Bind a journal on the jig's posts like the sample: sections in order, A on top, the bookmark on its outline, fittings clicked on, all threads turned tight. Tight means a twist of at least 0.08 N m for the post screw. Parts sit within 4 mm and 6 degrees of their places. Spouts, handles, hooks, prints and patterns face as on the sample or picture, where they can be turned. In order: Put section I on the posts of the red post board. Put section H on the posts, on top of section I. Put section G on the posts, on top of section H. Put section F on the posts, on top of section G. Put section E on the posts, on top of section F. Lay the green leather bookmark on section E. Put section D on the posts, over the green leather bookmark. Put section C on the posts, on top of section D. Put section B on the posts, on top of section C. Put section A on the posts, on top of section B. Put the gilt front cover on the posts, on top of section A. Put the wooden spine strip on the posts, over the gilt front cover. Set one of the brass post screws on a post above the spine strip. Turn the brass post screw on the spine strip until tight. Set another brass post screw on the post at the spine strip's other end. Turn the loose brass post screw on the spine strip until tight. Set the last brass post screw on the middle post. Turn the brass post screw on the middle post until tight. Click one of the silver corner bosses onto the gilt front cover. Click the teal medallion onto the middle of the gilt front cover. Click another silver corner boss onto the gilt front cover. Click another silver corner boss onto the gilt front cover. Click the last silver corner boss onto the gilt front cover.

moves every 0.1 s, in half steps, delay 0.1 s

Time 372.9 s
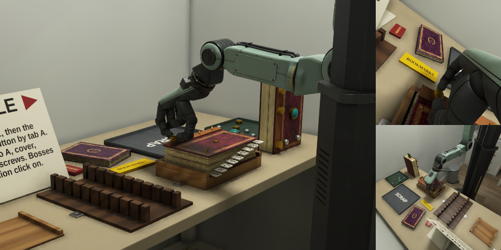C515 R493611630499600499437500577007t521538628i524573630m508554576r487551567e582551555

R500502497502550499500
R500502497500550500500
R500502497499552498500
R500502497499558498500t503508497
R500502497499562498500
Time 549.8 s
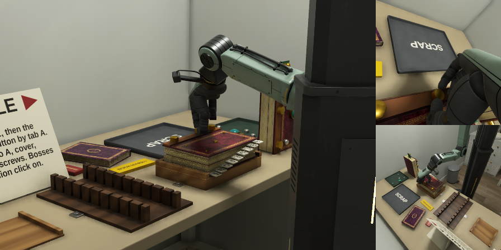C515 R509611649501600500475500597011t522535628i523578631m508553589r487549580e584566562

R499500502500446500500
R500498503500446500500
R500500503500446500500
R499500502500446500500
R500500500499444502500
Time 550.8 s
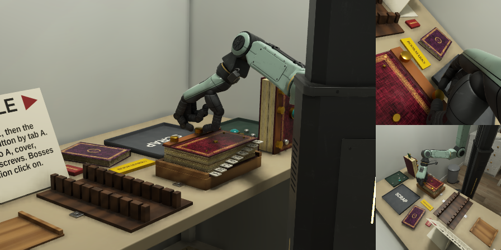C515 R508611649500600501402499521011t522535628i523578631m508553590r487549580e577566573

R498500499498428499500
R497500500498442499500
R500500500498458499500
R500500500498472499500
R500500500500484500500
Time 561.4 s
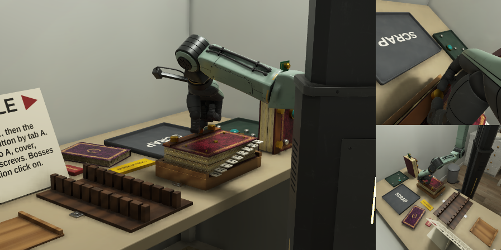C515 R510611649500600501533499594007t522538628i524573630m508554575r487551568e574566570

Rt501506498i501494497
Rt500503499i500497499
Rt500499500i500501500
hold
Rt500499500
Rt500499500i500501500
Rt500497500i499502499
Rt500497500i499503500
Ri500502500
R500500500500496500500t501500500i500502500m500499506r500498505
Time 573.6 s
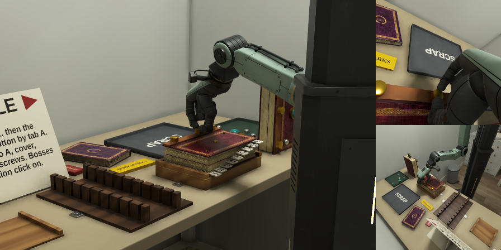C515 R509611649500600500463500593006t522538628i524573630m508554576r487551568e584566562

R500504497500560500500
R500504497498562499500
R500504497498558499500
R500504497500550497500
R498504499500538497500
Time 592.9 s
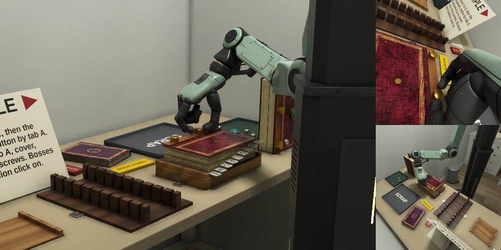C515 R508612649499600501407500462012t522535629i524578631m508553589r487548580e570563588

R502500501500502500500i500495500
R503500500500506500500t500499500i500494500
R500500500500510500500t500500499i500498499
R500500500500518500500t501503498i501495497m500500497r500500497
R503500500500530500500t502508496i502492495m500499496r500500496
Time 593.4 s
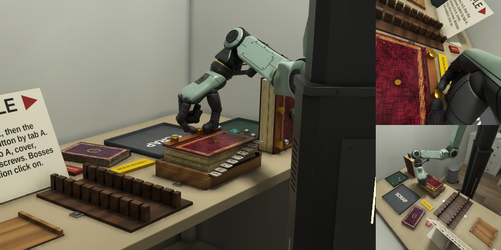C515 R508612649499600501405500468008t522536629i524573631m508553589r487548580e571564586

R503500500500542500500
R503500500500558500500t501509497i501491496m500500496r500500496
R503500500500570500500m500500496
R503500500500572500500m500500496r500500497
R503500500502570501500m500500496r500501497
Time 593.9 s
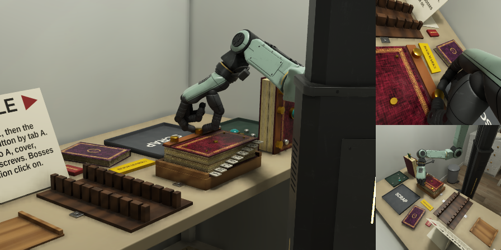C515 R508612650500600500401500512006t522538628i524573630m508552583r487549574e576566575

R503500500502566501500m500500496r500501497
R503500500503560500500
R501500498503556500500m500501497r500501497
R501500498502554501500
R503500500500554500500
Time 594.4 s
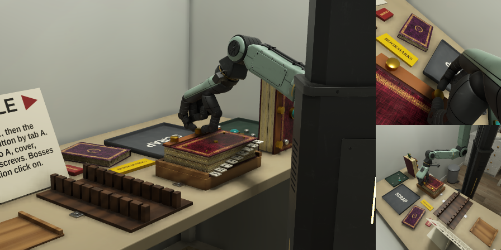C515 R509612649500600500425500566006t522538628i524573631m508552578r487550570e583566563

R501500498500554500500m500501499r499502499
R501500498500554500500
R503502497500554500500
R503502497500556500500
R501502498500560500500
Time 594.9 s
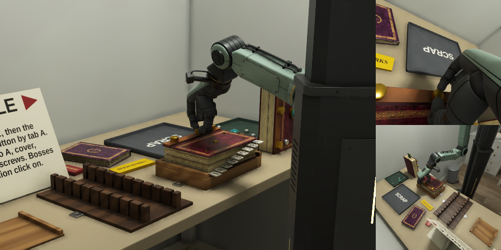C515 R509612649500600500468500595006t522538628i524573631m508554576r486552568e584566562

R501500498500562500500
R501500498500558500500
R500500497500550500500
R501500498500536500500
R501500498498524499500
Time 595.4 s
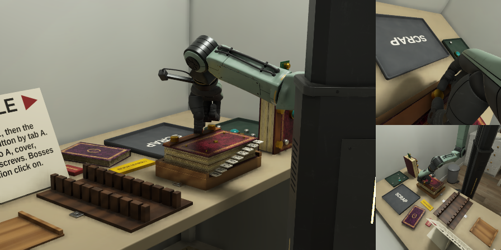C515 R510612649500600501522499598006t522538628i524573631m508554576r486552568e577566568

R501500498498514499500
hold
hold
Rt501506497i501492496
Rt501503499i501497499
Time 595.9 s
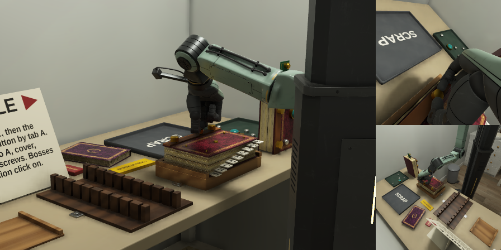C515 R510612649500600500533500594006t522538628i524573631m508554576r486552568e574566570

Rt500499500i500501500
hold
R500500500t500499500
Rt500499500i500501500
Rt500497500i500502499
Rt500496500i500503499
Rt500497500
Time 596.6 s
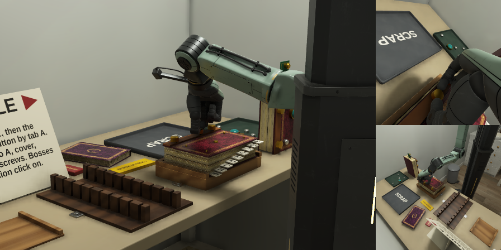C515 R510612649500600500533500594011t522535628i524576630m508554576r486552568e574566570

Rt500501500i499502500m500499506r500498505
Rt500502500m500500507r501497508
R500500500500496500500m500500507r501497508
R500500500500492500500m500500507r500499506
R500500500500482500500m500499506r500499504
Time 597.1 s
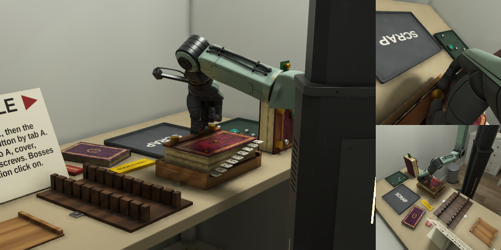C515 R510612649500600500530500595012t522535628i523578630m508553585r487549576e575566570

R500500500500470500500r500500503
R502500501500454500500m499499502
R500500503502442501500
R500500503502438501500m500500501
R499498502502440501500
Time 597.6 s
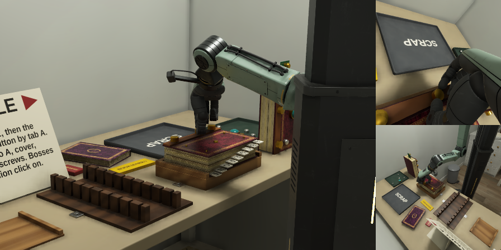C515 R510612649501600500492500600011t522535628i523578630m508552589r487549579e581566565

R499500502502444501500
R499500502500446500500
R500500500499446502500
R500500500499446502500
R500500503500448500500
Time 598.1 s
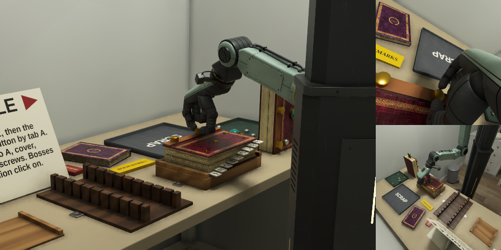C515 R509612649500600500438500578012t522535628i523578630m508552589r487549579e584566561

R499500502500446500500
R499500502500444500500
R499500502500442500500
R499500502500440500500
R499500502500436500500
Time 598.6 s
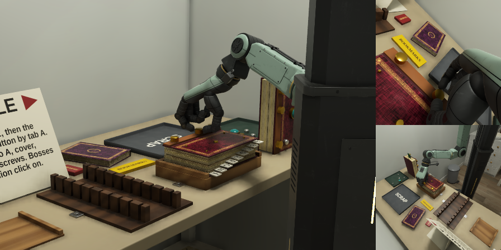C515 R509612649500600501406500535012t522535628i523578630m508552589r487549579e579566568

R497500500498428499500
R498500499498424499500
R499500502497434500500
R500500500497448500500
R500500500498464499500
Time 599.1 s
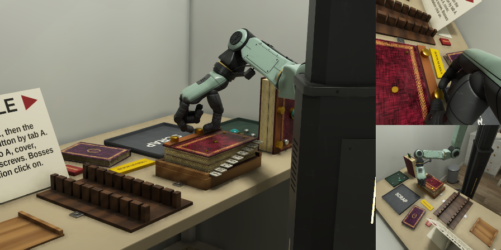C515 R508612650499600501403499477012t522535628i523578630m508552589r487549579e573565582

R498500499498476499500
R500498497500488500500
hold
R500500500
hold
Rt500501500i500499500
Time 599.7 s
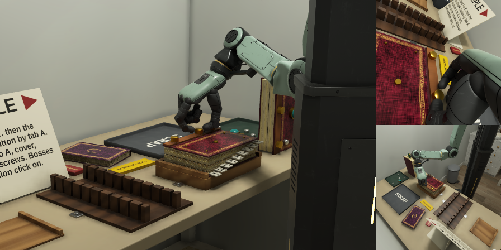C515 R508612649499600501407499463012t522535628i523578630m508552589r487549579e570563588

Rt500504500i500496500
hold
R502500501498502499500t500499500i500495500
R500502500498504499500i500495500
R500502500501510498500t500499499i500499499
R502500501501516498500t501504498i501497498m500500498r500500498
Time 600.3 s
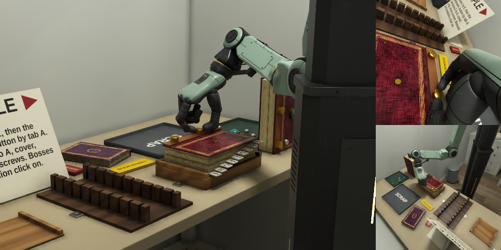C515 R508612649500600500407500464009t522536629i524574631m508552589r487549579e570563588

R502500501500528500500t501508497i501494496m500499496r500500496
R503500500500542500500t501508498i501493497
R503500500502558501500t501508498i501492497m500500496r500500497
R503502500502570501500m500500496r500500497
R503502500502572501500m500500496r500500497
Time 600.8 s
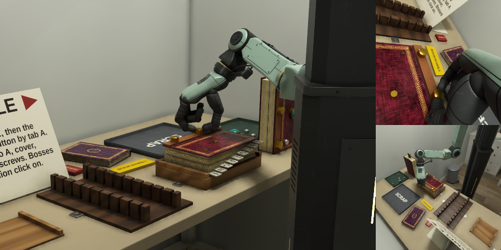C515 R508612650500600500400500504005t522538628i524573630m508552584r487549575e576566575

R503502500500568500500m500500496r500500497
R503502500500564500500m500500496r500501497
R501502498502560501500
R501502498503556500500m500501497r500501497
R501502498501554498500
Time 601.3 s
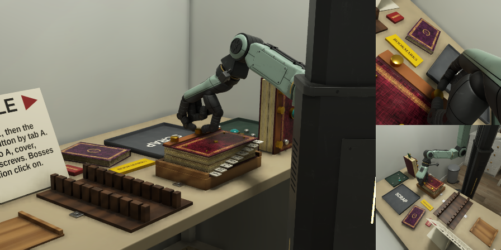C515 R509612650500600500418500557005t522538628i524573630m508552579r487550571e581566564

R501502498500554500500
R501502498502554501500m500501498r500501498
R501502498503554500500
R501502498501554498500
R501504498498556499500
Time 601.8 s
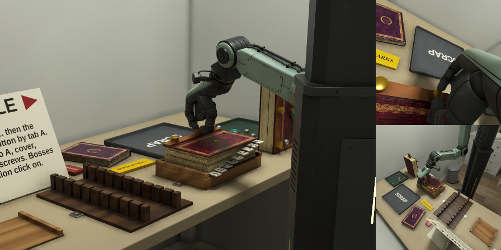C515 R509611649500600501457499590006t522538628i524572630m508554576r487551567e585566561

R501504498500560500500
R500504497500562500500
R500502497498558499500
R500502497498550499500
R500504497498538499500
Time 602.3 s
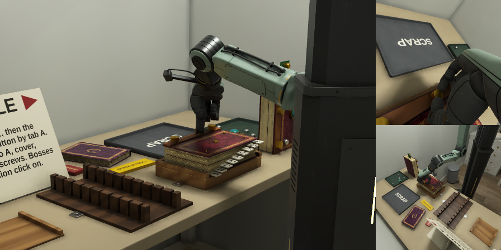C515 R510611649500600501512500599006t522538628i524572630m508554575r487551567e579566567

R500504500498526499500
R500504500498514499500
hold
hold
Rt501505498i501496499
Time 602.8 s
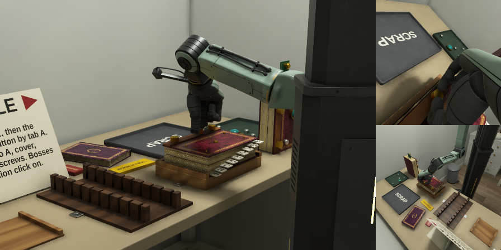C515 R510611649500600501533499594006t522538628i524572630m508554575r487551567e574566570

Rt500501500i500499500
Rt500499500i500501500
hold
Rt500499500i500501500
R500502500500500500500t500498500i500501500
Rt500497500i499503500
Rt500497500
hold
R500500500499496502500t500501500i500501500m500499506r500498505
R500500500499488502500i500501500m500499507r500499506
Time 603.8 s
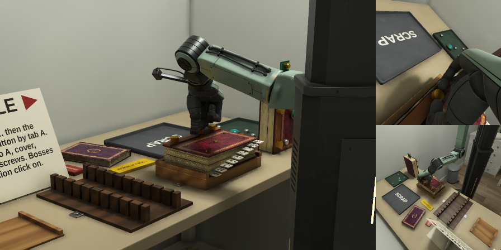C515 R510612649500600501533499594013t522533628i524577630m508554575r487551567e574566570

R500500500500476500500i500501501m500501508r500499506
R502500501501464498500m500500507r500499507
R502500501500450500500m500500506r500499506
R499500502500440500500m500499505r500499505
R499498502502438501500
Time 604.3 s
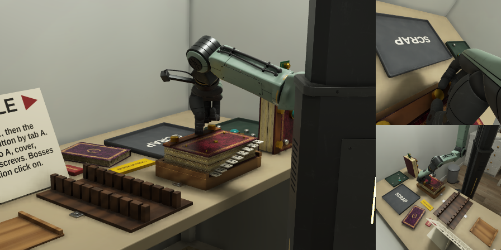C515 R510612649501600500499500600012t522535628i523578631m508553587r487548578e581566565

R499498502500440503500r500500501
R499500502499444502500
R500500503500446500500
R500500503502446501500
R499500502502446501500
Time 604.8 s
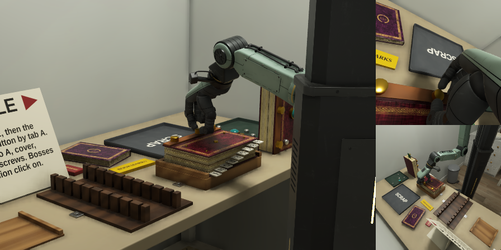C515 R509612649501600500451501587011t522535628i523578631m508552589r487548579e584566562

R500500500500446500500
R500500500500444500500
R499500502500444500500
R499500502500440500500
R497500500498436499500
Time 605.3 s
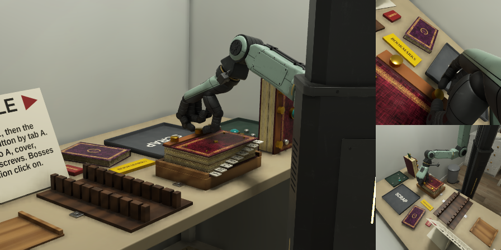C515 R509612650500600501411500546011t522535628i523578631m508552589r487548580e580566567

R497500500498432499500
R497500500498426499500
R500500500497428500500
R500500500497440500500
R500500500498456499500
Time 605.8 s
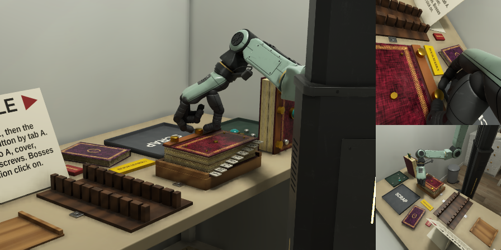C515 R508612649500600501401500488011t522535628i523578631m508552589r487548580e574565580

R498500499498470499500
R498500499500482500500
hold
hold
Rt500501501i500498500
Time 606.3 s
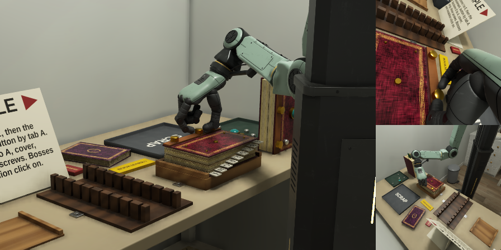C515 R508612649499600501407500463011t522535628i523578631m508552589r487548580e570563588

Rt500504501i500495500
R500500500500502497500
R500500500500506497500t500499500i500495500
R500500500500510500500t500500499i500498499
R502500501500518500500t501504497i501496497m500500498r500500498
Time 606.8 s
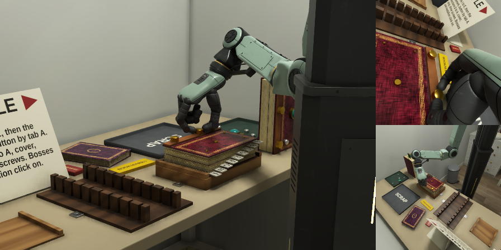C515 R508612649501600500406501466008t522536629i524574631m508552589r487548580e570563587

R502500501500530500500t501508496i501493496m500499496r500500496
R503500500500542500500t501508496
R503500500502558501500t501508498i501492497m500500496r500500496
R503500500502570501500m500500496r500500497
R503500500502572501500m500500496r500500497
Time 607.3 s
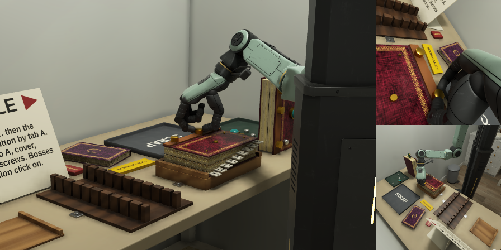C515 R508612650501600500400501505006t522538628i524573630m508552584r487548575e575565578

R503500500500570500500m500500496r500501497
R503500500500564500500m500500496r500501497
R501502498502558501500
R501502498503556500500t502507497m500501497r500501497
R501502498501554498500
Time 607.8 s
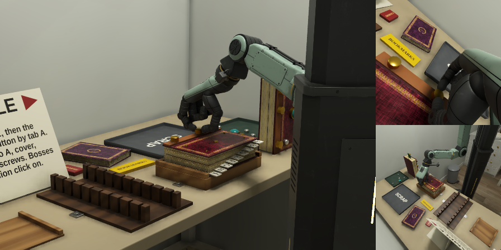C515 R509612650500600500422500562005t521538628i524573631m508552578r487549570e581566564

R501502498500554500500
R501504498500554500500m500501498r500502499
R501504496500554500500
R501504496501554498500
R500504497501556498500
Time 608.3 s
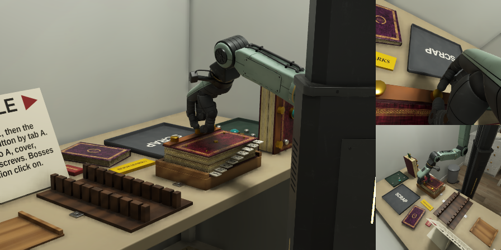C515 R510611649500600500468500595006t521538628i524572630m508554575r487552568e584566562

R498506496498560499500
R498506496498564499500
R498506496498558499500
R497506497498550499500
R497506497500538497500
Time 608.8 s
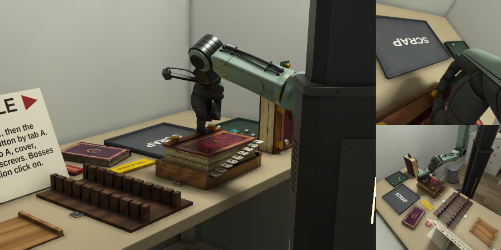C515 R510611649499600501517500599006t519538628i524572630m508554575r487552568e579566567

R496506499498526496500
R496506499497514497500t506508497
hold
hold
Rt504505498i501496498
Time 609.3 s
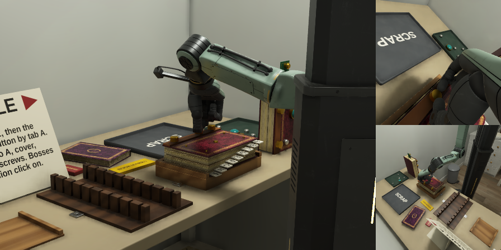C515 R510611649500600501533499594006t519538628i524572630m508554575r487552568e574566570

Rt500501500i500499500
Rt500499500i500501500
hold
Rt500498500i500501500
Rt500498500i500501500
Rt500496500i499503500
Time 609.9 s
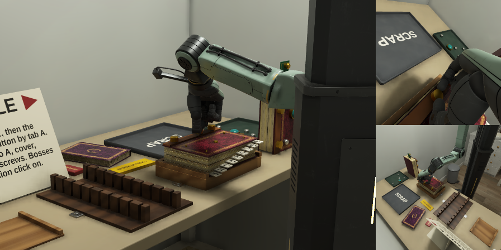C515 R510612649500600500533500594008t519536628i524574630m508554575r487552568e574566570

Ri499503500
R500502500500498500500t500499500
R500500500500496500500t501501500i500502500m500499504r500498503
R500500500500488500500t503501501m500499507r500499506
R502500501500476500500i500501501m500501508r500499506
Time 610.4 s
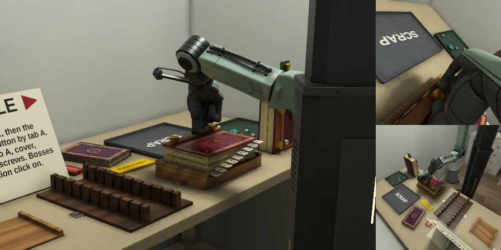C515 R509612649500600500529500596012t520534628i524577630m508553579r487550571e575566570

R502500501500464500500m500500507r500499507
R500500500500450500500t501500500m499500507r500498505
R500500500500444500500r500498505
R500500503500442500500m500499503
R500500503502444501500
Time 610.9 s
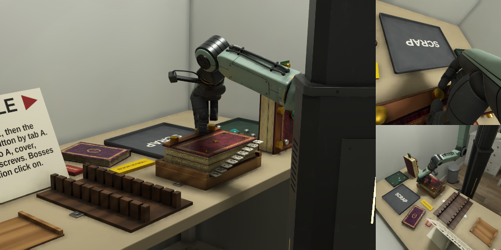C515 R510612649501600500483501599012t522534629i523578631m508553588r487548579e583566564

R499500502500448503500m500500501
R499498502500456503500
R500498500502470501500
R500500500500482500500
hold
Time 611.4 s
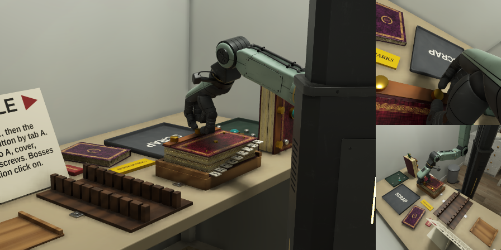C515 R509612649500600500451500587012t522534629i523578631m508552589r487548580e585566561

hold
hold
Rt500503500i500497500
R501502498499500502500t500505500i500495500
R501502498499502502500i500495500
R500502500500504500500t501499500i501495500
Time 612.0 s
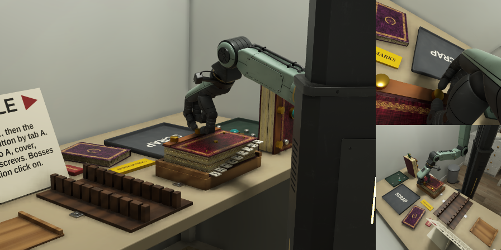C515 R509612649500600500449500586009t522536629i524576631m508553589r487548580e584566561

R500500500500510500500t501502498i501495497m500500499r500500499
R500500500500518500500t502508496i502491495m500500496r500500497
R501502498500530500500t501514494i502487493r500500496
R501500498500540500500m500500496
R501500498500544500500t502514495i502487494m500500496r500500497
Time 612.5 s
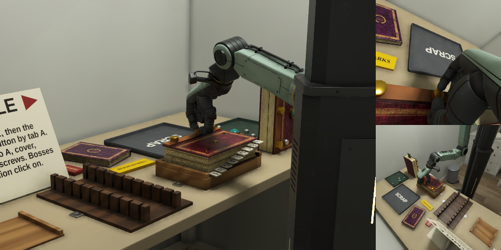C515 R509612649499600500466500594006t521538627i524573630m508553586r487548576e584566562

R501500498500546500500m500500496r500500497
R500500497501548498500m500500496r500500497
R500502497501548498500m500500496r500501497
R498502499500546500500t505513494r500501497
R497502497498544499500m500500497r500501497
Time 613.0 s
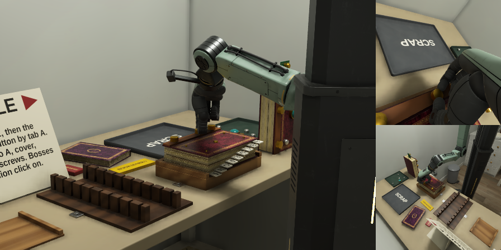C515 R510612649499600501506499600005t519539628i524572630m508553580r487549572e580566566

R496502499498534499500
R496502499498522499500m500501498r500501498
R496502499500512500500
R494502501
Rm500501499r500502499
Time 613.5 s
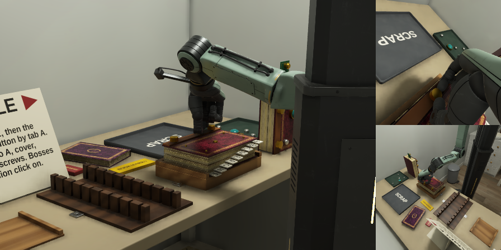C515 R510612648499600501533499594005t519539628i524572630m508554577r487550569e575566570

hold
Rt505510496i502491496r500501499
R496502502t502503499i501497499m500499500r500499500
R497502500t500499500i500501500m500499501r500498501
Rr500499501
R497500500t500499500
R500482500t501499500i500501500
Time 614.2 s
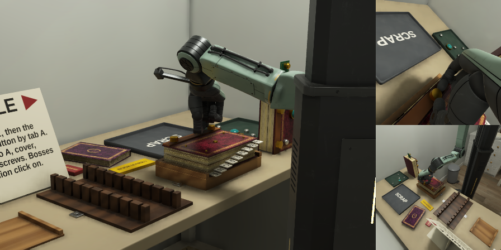C515 R510612648499600501533499594006t518538628i524573630m508553577r487550568e575566570

R507464504498502499500t500496501i499503500
R533462522498516499500t501497500m500500502r500499502
R561468543500530500500t502499500i499503500m500499507r500499506
R574476551500536500500t503500500m500498509r500498507
R576480553500536500500m500499509r500499507
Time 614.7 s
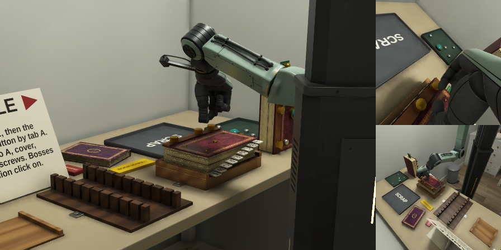C515 R519604655499600500547500588011t520535628i523577630m508553581r487549572e573566572

R562486541500530500500m500500506r500499505
R542490527500520497500t501500500r500500504
R520494514500510497500m500501502
hold
hold
